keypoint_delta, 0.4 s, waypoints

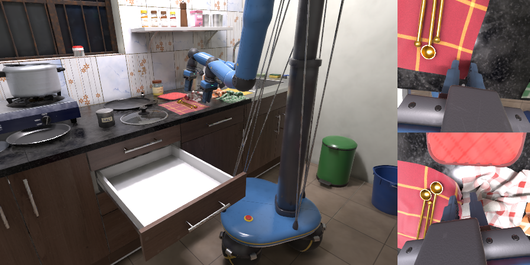R -83 306 1548, -22 97 8, 48 4 88, 23. L 33 342 1364, -18 96 23, 79 0 61, 18. Base. Camera 1182, -1 37 93, 100 4 0

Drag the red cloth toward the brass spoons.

R461510496531507504560504478 L501510500 B500500500
